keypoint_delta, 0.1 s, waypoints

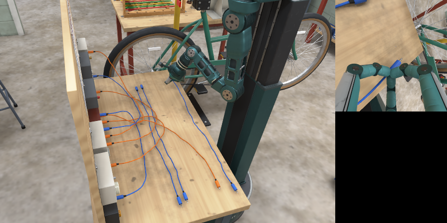R 64 879 1269, -20 84 51, 67 -27 69, 1, tips 0 -10 137, 6 3 134, -9 5 137. Base. Camera 938, 3 66 75, 100 -5 0

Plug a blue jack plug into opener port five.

R472494490485499492475502489t500506496i495497496m510494492 B500500500
